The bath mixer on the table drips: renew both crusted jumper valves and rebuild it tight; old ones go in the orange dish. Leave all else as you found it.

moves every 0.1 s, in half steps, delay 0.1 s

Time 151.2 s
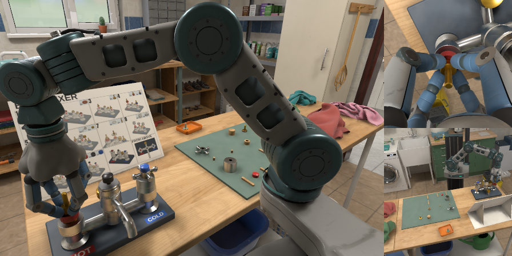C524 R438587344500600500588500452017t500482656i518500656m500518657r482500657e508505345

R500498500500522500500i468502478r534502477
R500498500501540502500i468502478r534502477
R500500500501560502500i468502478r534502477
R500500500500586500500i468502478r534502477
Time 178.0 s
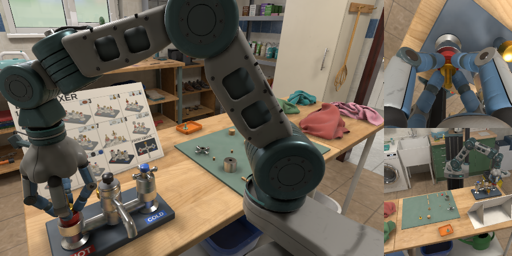C524 R438588344500600500589500545022t500480657i520500658m500521658r479500658e505499341

R501500502500410500500t500495500i505500499m500505499r495500499
R501500502500386500500t500497500i503500500m500503500r497500500
R502502499500376500500m500501500
R502500499500374500500
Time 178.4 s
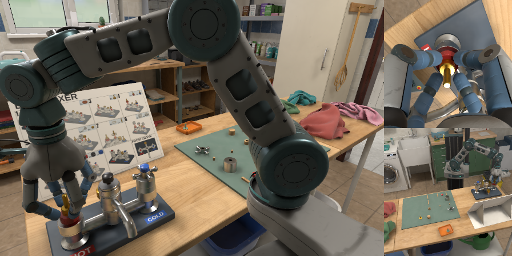C524 R438588344500600500553500585031t500475657i525500657m500525657r475500657e506500343

R501500502500374500500
R501500502500376500500
R499500498500376500500
R500500500500374500500
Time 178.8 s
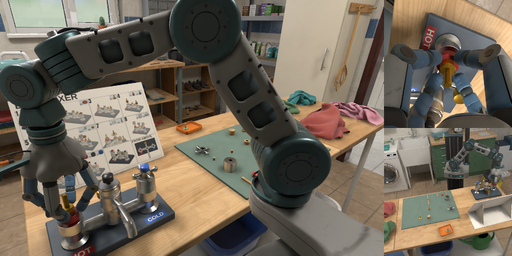C524 R438588344500600500466500594031t500475657i525500658m500525657r475500657e506501343

R501500502500374500500
R500500500500374500500
R500498500500376500500
R500500500500376500500
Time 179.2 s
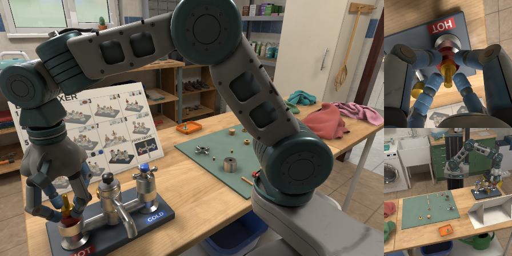C524 R438588344500600500405500532031t500475657i525500658m500525657r475500657e507502344

R500500500500374500500e500512506
R500500500502374499500
R501500502500376500500
R500500497500376500500
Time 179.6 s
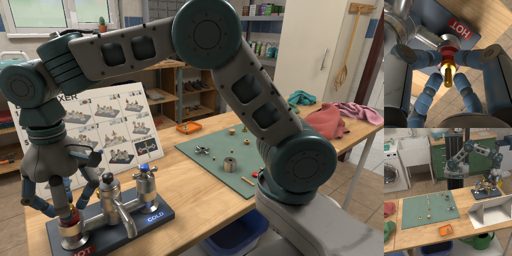C524 R438588344500600500422500437031t500475657i525500658m500525657r475500657e507504345

R500500500500374500500
R500500500500374500500
R500500500500376500500
R502498499501376502500
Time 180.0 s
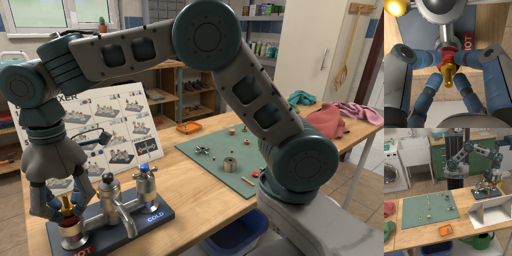C524 R438588344500600500490500401031t500475657i525500658m500525657r475500657e507504345

R502498499501374502500
R501500502500384500500
R500500500500402500500
R500500500500434500500
